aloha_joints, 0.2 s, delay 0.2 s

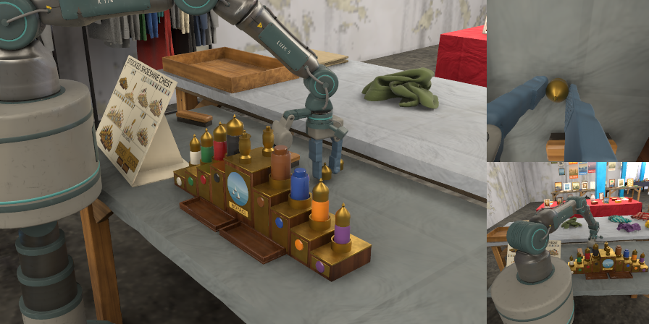R joints 18 78 56 0 46 -107, 702 -225 742, 0 -1 -100, -100 2 0, 35. Torso joints 252. Base. Camera -52 -1373 1340, 39 84 -38, 90 -43 -3
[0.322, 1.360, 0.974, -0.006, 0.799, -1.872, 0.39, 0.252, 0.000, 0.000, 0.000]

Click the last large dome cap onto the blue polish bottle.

[0.375, 1.213, 1.051, -0.004, 0.868, -1.926, 0.00, 0.252, 0.000, 0.000, 0.000]
